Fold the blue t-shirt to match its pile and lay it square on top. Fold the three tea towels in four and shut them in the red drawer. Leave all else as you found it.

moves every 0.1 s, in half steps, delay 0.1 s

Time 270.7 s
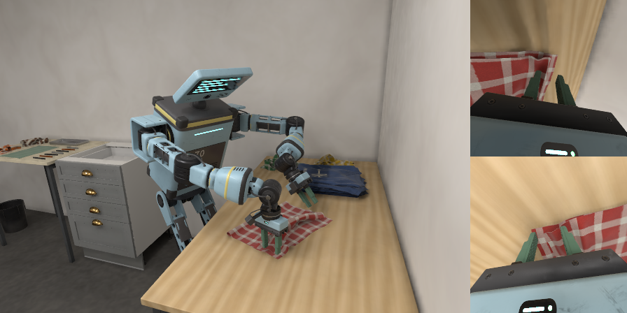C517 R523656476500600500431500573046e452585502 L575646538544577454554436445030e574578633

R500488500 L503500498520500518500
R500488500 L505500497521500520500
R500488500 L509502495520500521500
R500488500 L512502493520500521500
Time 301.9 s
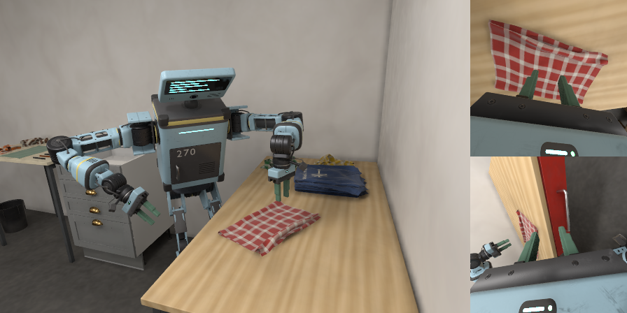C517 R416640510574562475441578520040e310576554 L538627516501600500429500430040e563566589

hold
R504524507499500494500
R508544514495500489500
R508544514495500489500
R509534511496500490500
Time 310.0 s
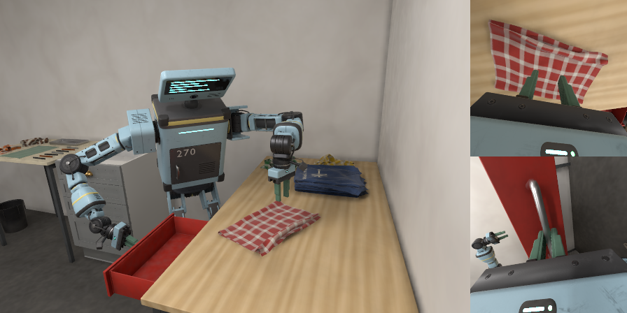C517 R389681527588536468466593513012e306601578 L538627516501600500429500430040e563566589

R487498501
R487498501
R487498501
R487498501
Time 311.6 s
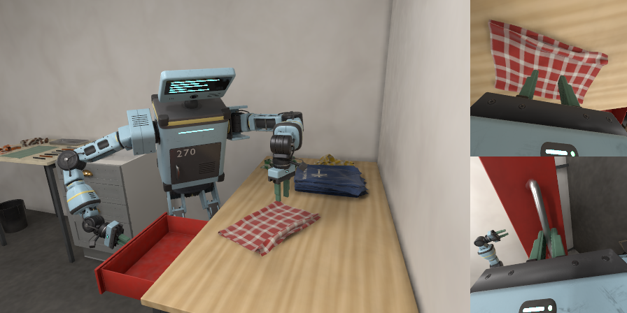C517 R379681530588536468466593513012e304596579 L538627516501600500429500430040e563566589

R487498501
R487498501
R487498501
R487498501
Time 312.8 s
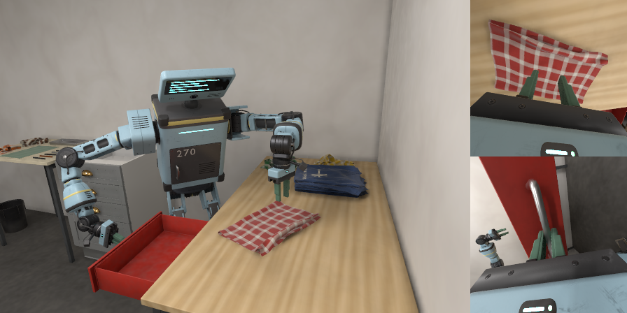C517 R372681533588536468466593513012e303593579 L538627516501600500429500430040e563566589

R487498501
R487498501
R487498501
R487498501
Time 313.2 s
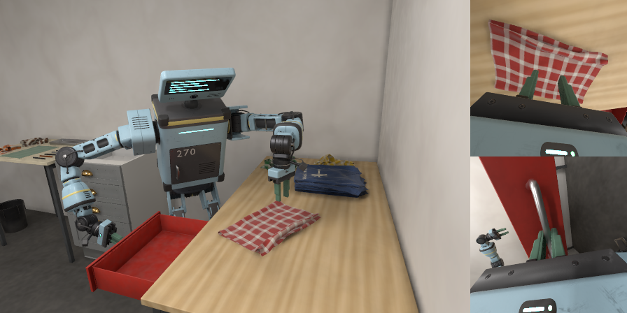C517 R370681534588536468466593513012e303592579 L538627516501600500429500430040e563566589

R485498502
R485498502
R487498501
R487498501
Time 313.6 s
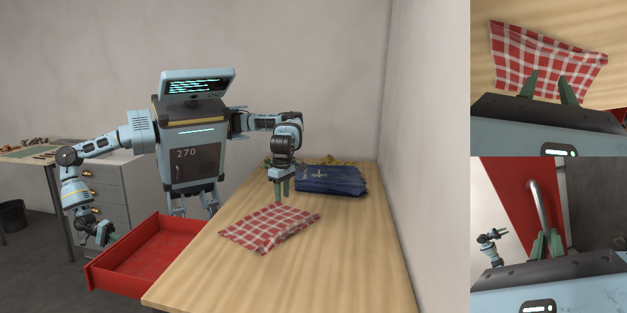C517 R368681535588536468466593513012e303591578 L538627516501600500429500430040e563566589

R487498501
R487498501
R487498501
R485498502
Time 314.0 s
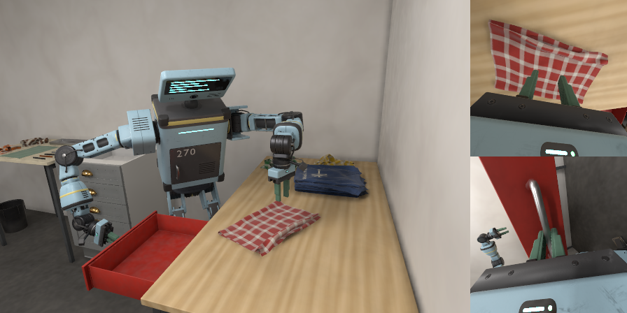C517 R365681536588536468466593513012e302590578 L538627516501600500429500430040e563566589

R485498502e501492490
R487498501
R487498501
R485498502
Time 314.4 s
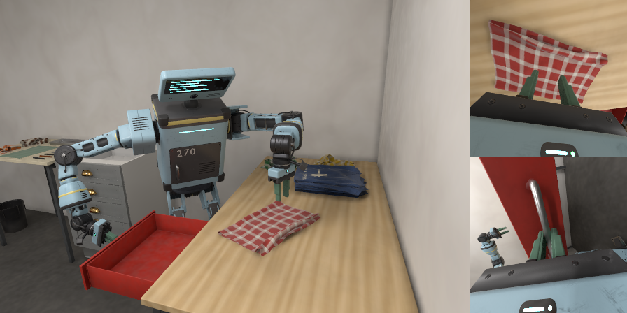C517 R363681536588536468466593513012e303589577 L538627516501600500429500430040e563566589

R485498502
R488498500
hold
hold
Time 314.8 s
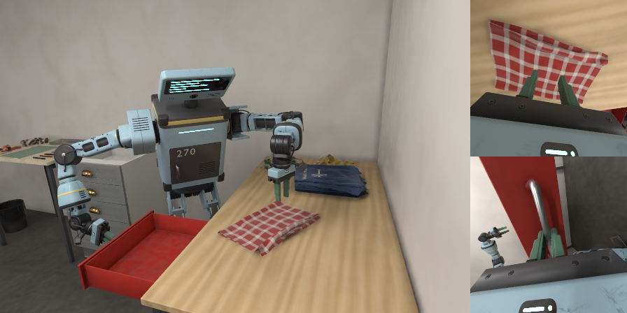C517 R361681537588536468466593513012e302588577 L538627516501600500429500430040e563566589

hold
R500500500500500500500
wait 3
R500500500500500500534
hold
hold
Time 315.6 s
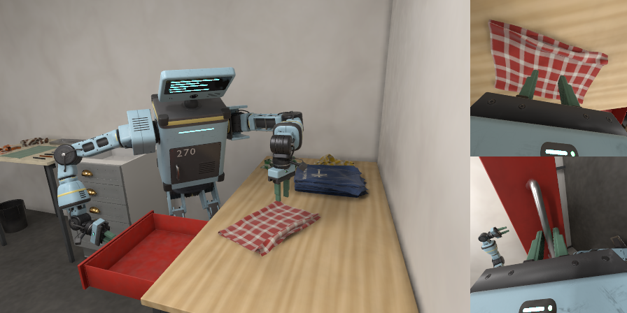C517 R361681537588536468466593513033e302588577 L538627516501600500429500430040e563566589

hold
hold
hold
R494498501
R482492504498500501500
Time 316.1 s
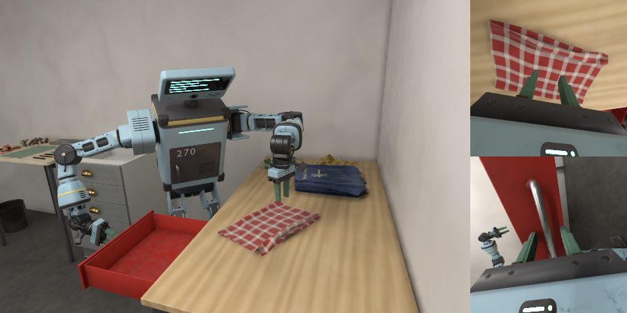C517 R361681537588536468466593513046e302588577 L538627516501600500429500430040e563566589

R469488507
R464486510
R470486512
R485492507
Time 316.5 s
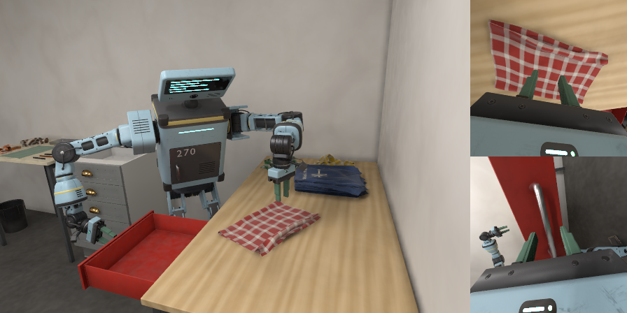C517 R354678539587537468466593513046e303583573 L538627516501600500429500430040e563566589

R497498502
hold
hold
hold
Re504498491
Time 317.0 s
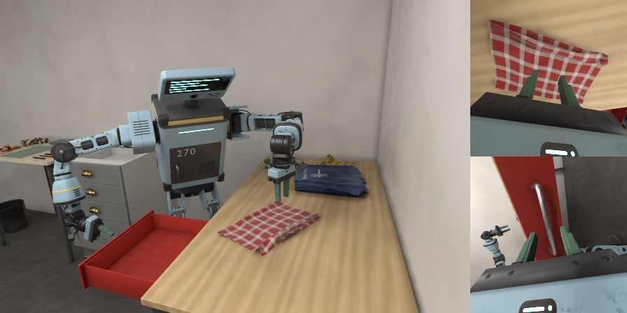C517 R353678540587536468466593513046e303582572 L538627516501600500429500430040e563566589

hold
Re506498487
R498500501
Re505498490
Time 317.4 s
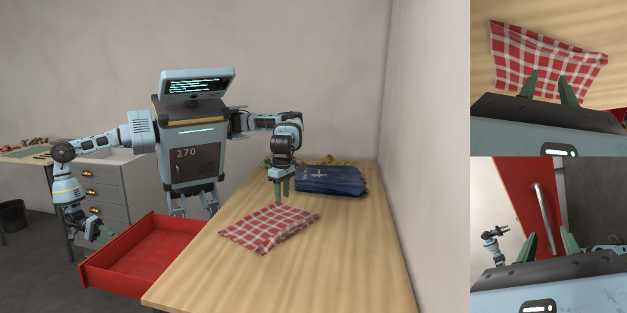C517 R353678540587536468466593513046e303582570 L538627516501600500429500430040e563566589

hold
hold
Re505498492
hold
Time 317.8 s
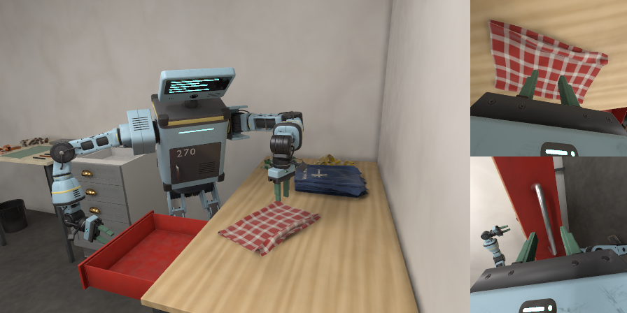C517 R353678540587536468466593513046e304582569 L538627516501600500429500430040e563566589

hold
hold
R500500500e504500495
Re503500493
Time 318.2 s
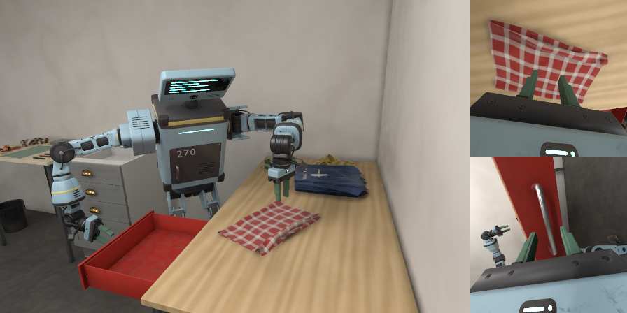C517 R353678540587537468466593513046e304581567 L538627516501600500429500430040e563566589

hold
hold
hold
R495480499502500508500e502466485 L500500500500500500506
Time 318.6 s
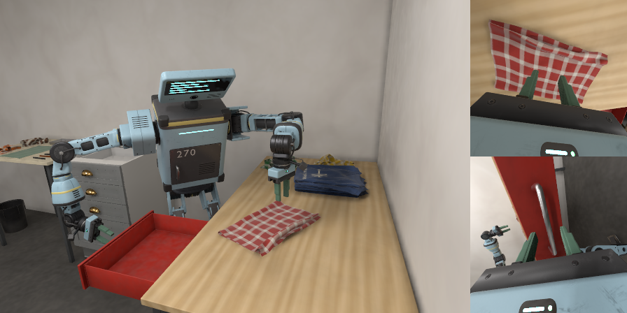C517 R353678539587536468466593513046e304581567 L538627516501600500429500430040e563566589

R491458496504500514500
R490452495506500517500e502422492 Le500496500
R491458496508502516500 L501510502503502501500
R489438490507504519500
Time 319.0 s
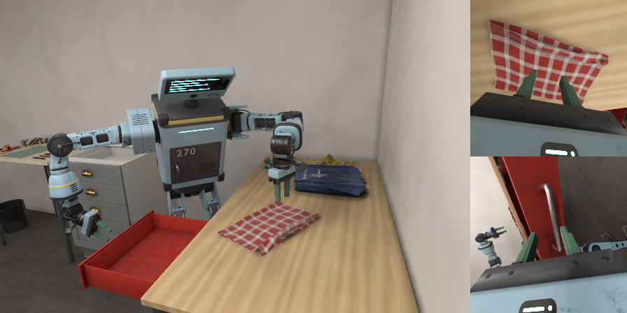C517 R352672539584545470458589516046e306570562 L538628516500600501428501430046e562566589

R485428491508506525500
R485434495508508525500
R492454495507506519500
R496466493508504516500
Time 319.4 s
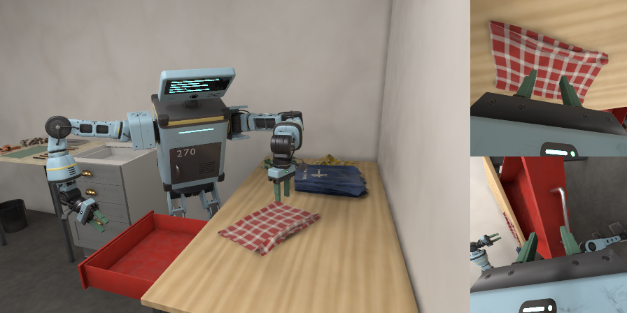C517 R350660537575559469445581522046e308553563 L538627516500600500428500431046e562565589

R496466490508504516500
R501466490509506518500
R507468489509508518500
R518468484509510518500
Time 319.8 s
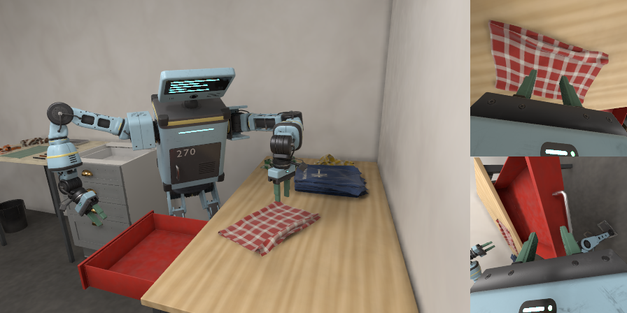C517 R350652535565570471436571529046e312539564 L538627516500600500428501431046e562565589

R533468477510514520500
R551468469511518522500
R562470467511520519500
R560474472510518517500
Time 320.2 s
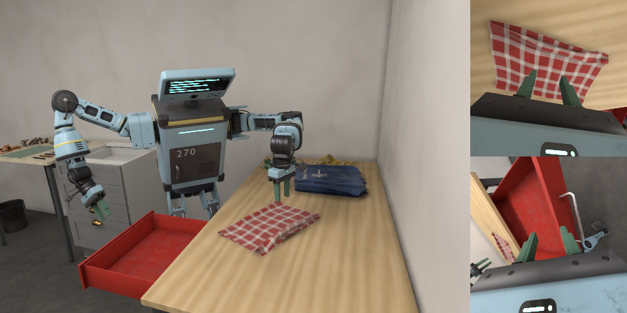C517 R359646530549582470430558542046e317528566 L538627516500600500428501431046e562565589

R555480478510516513500
R553484479509514511500
R560484475510518513500
R570482469511522514500 L500502500
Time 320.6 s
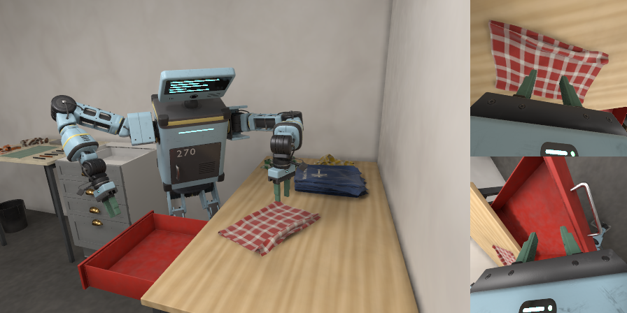C517 R373641524535589471431545557046e308540574 L538627516500600500428500431046e562565589

R572484468511522514500
R565488472511520510500
R558492476510520508500
R556496477510520508500e530670437 L500500500
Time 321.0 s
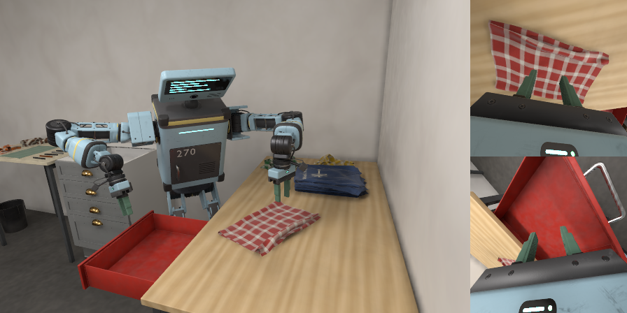C517 R387638518525593474437536569046e306559565 L538627516500600500428501431046e562565589

R562498479510522508500e557660428 L500502500
R568498482510524508500e580630420
R575500485510526508500e598600419 L502504499
R579500491511528507500e608580424 L502504499
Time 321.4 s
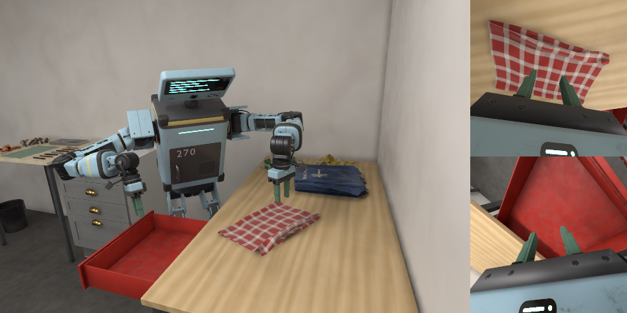C517 R401637513515596478449527582046e317593549 L538627516501600500428501431046e562566589

R582500499511530507500e612560429 L500508500
R583502505511530507500e606528433 L500508500
R588500510512532504500e598496438 L499508498
R588500514511534503500e594478443 L499508498
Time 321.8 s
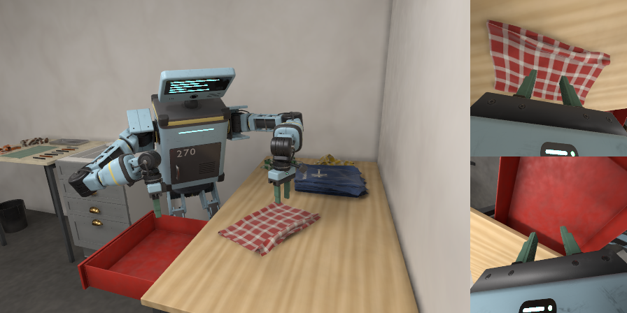C517 R422637513505599485472516595046e346605529 L538629516500600500428500431046e562566589

R589500518511534503500e591470449 L500512500
R588500521510534501500e589466455 L500514500
R589498523509532499500e586460461 L501510497
R589500527509532499500e586464471 L501514497
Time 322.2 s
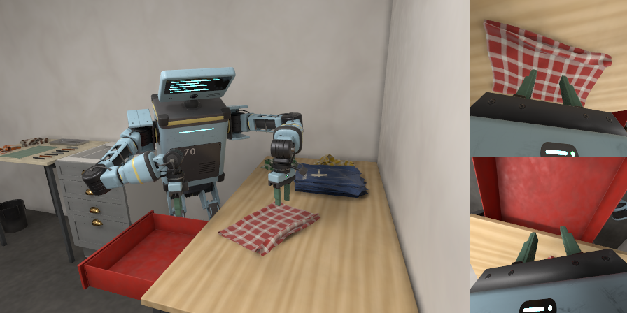C517 R442637518500600492497508600046e366597519 L538632515500600500428501431046e562568588

R588498528509534499500e586464480 L501512497
R586500529508534498500e584476488 L500514500
R583500529508532498500e582494497 L500516500
R582500530505530497500 L502516499
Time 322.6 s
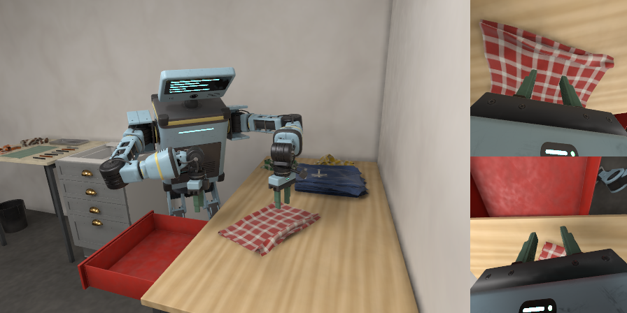C517 R461637524499600498522502597046e385592516 L538635515500600500428501431046e562569588

R579498526503528498500 L501514497
R577500526502526499500 L501514497
R571502524501524497500 L501514497
R568506524499524498500 L501516497
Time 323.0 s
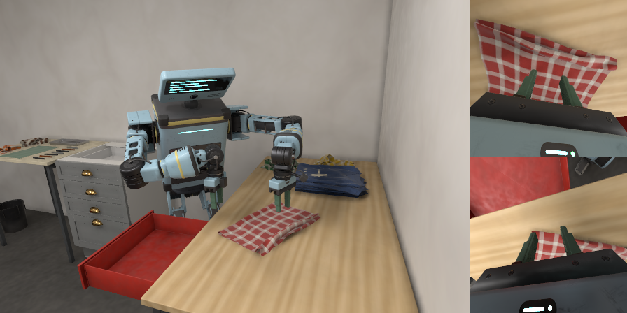C517 R478637530500600500542500591046e403594519 L539638515500600500428500431046e561571588

R567510522500524500500 L499518498
R566516523500522500500 L500518500
R564522524499520498500 L502520499
R561526526499520498500 L501522497
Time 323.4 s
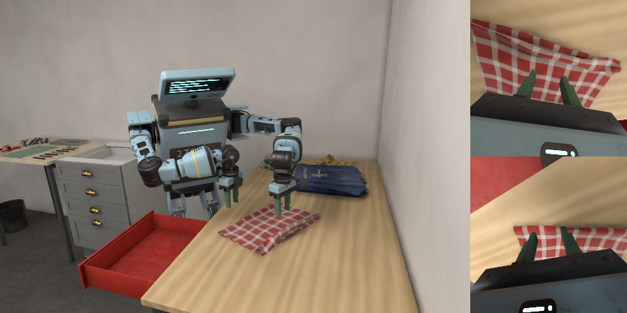C517 R493640535499600500557500582046e417595525 L539642514500600500428500431046e561573587

R560528525499520498500e553504533 L501522497
R559530527499520498500e552502536 L501522497
R557532528499518498500 L501524497
R551530525502516499500 L501524497
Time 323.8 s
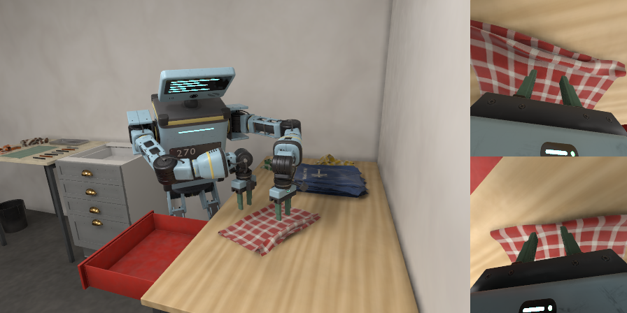C517 R504646540500600500568500574046e426596531 L539647514500600500428500431046e560575586

R529516513
R508504505499502498500 L500502500
hold
hold
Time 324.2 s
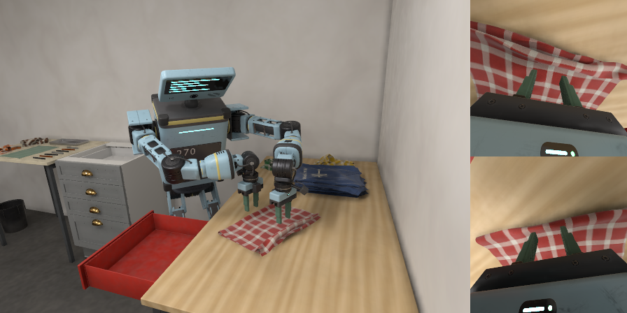C517 R509649543500600500572500570046e433597536 L539649513500600500428500431046e559577586

hold
R502502496 L500502500
R507508489 L500512500
R515516482500502500500 L500522500
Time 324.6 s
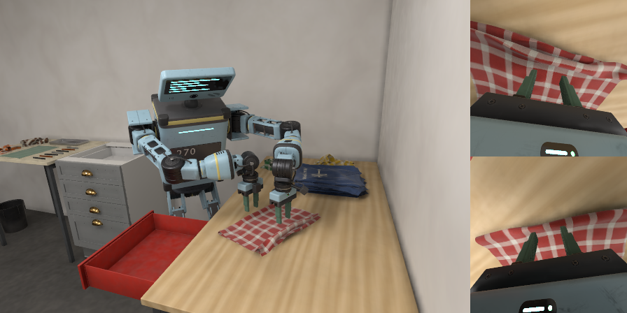C517 R510650542500600500572500570046e433597536 L539650513500600500428500431046e559577586

R516524483 L500526500
R512526488 L500526500
R506528494 L498526501498502501500
R501528497 L499524498
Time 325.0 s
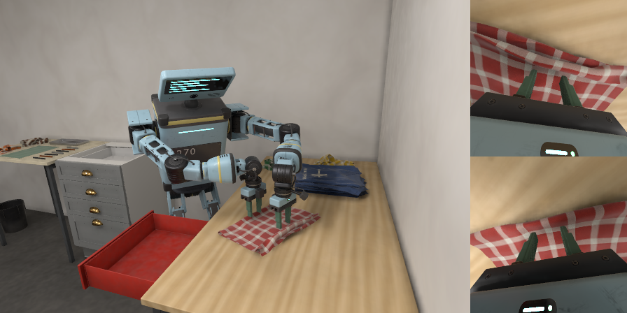C517 R513656539500600500572500569046e436598539 L539656513500600500428500431046e559580586

R500518500 L500514500500500500500
hold
hold
L500500500
hold
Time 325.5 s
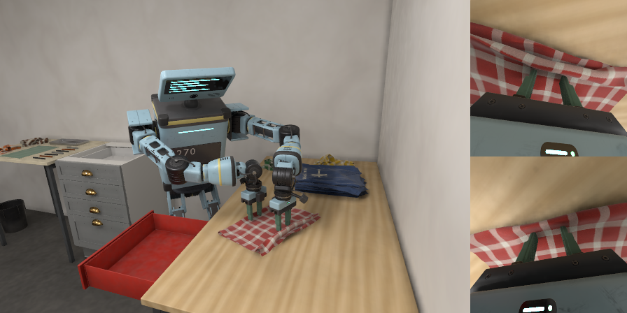C517 R513658539500600500572500569046e436599540 L539658513500600500428500431046e558581586

R499502498 L500504500
R499506498 L500506500
R500508500 L500506500
R500506500 L500506500
R500506500 L500506500
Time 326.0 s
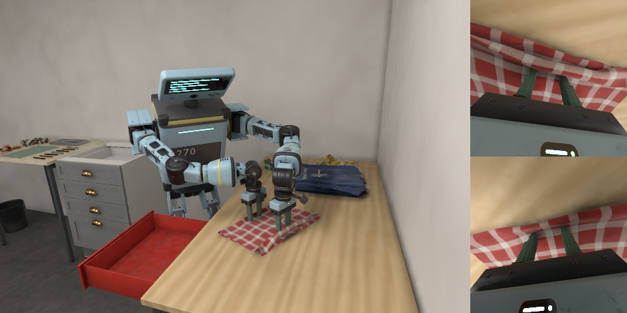C517 R513659539500600500572500569046e436600540 L539659514500600500427500431046e558582586

R500506500 L500506500
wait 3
R500506500 L500504500
L500506500
hold
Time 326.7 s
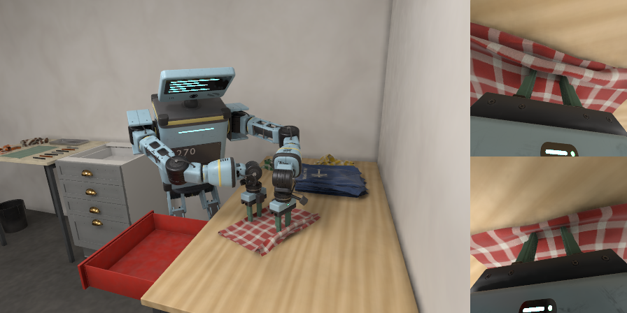C517 R513660539500600500572500569046e436600540 L539660514500600500428500431046e558583585

hold
L500506500
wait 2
R500506500501500502491 L500506500501500502491
hold
L500506500500500500491
R499506498500500500491
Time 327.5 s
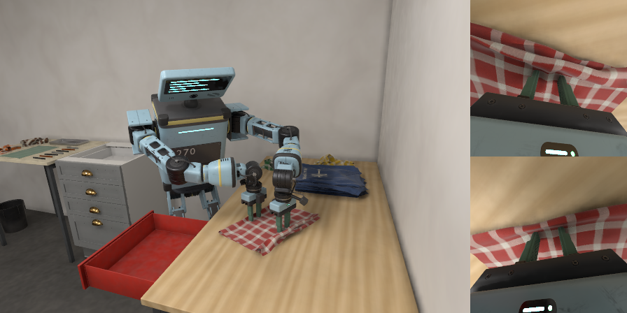C517 R513660539500600500572500569037e436600541 L539660514500600500428500431031e558583585

L500508500500500500491
R497508499498500501491
L500506500500500500491
R499506498501502502491
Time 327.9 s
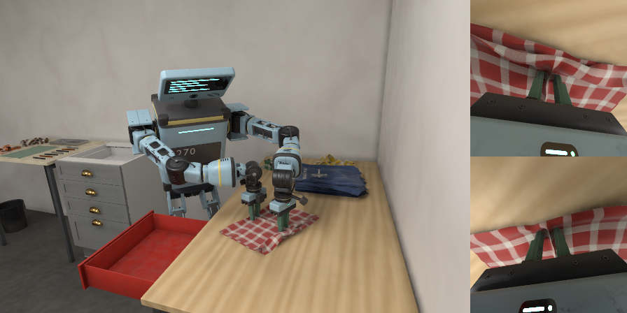C517 R513660539500600500572500569021e436600540 L538660513500600500428500431015e558583585

L500508500500500500494
R497508499500500500495
L501506502501500502497
R498506497499500503497
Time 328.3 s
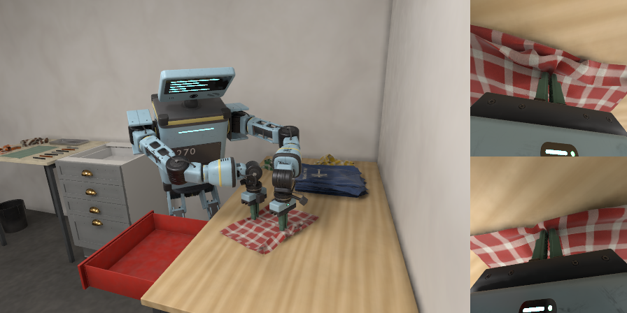C517 R513660540501600500572499569005e436600540 L538660513500600500428500431002e558583585

L500508500500500500500
hold
R499508498500500500500
R499508498500500500497
